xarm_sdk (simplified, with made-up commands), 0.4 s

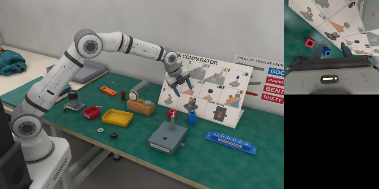R 463 -619 145, 24 -39 -89, 41 -79 46, 61. Camera -673 -610 746, 86 16 -49, 18 -98 0
arm.set_servo_cartesian([463.0, -618.9, 145.2, 152.8, -1.6, 28.1])
arm.set_gripper_position(472)

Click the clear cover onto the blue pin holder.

arm.set_servo_cartesian([528.0, -536.6, 145.4, 156.2, -17.0, 17.6])
